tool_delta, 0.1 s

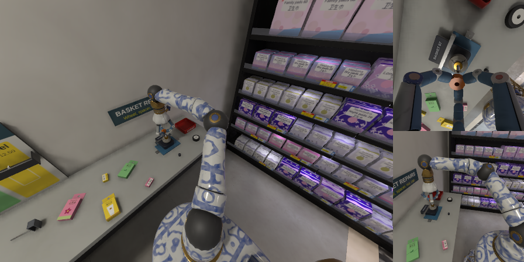R -192 526 585, 0 100 1, 67 1 -74, 21, tips 0 -21 132, 14 8 132, -15 9 132. Base. Camera 651, 0 66 75, 100 0 0

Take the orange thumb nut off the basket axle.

R474507498500500500485t500508495i493493494m508494494 B500500500
